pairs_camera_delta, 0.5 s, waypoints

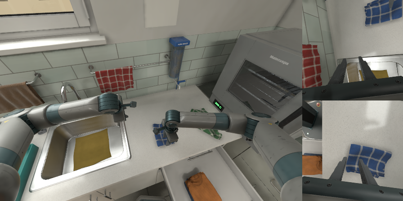R 96 254 749, -2 65 76, -27 -74 62, 43. L -156 72 702, 2 23 97, 25 94 -23, 43. Base. Head 3 45. Camera 1668, 0 -71 -71

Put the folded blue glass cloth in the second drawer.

R: position x=-2 y=+28 z=+23 rotation rx=-0.2 ry=+1.9 rz=+1.8 | L: position x=+0 y=+0 z=+0 | base forward=+0 left=+0 turn_left=+0.0
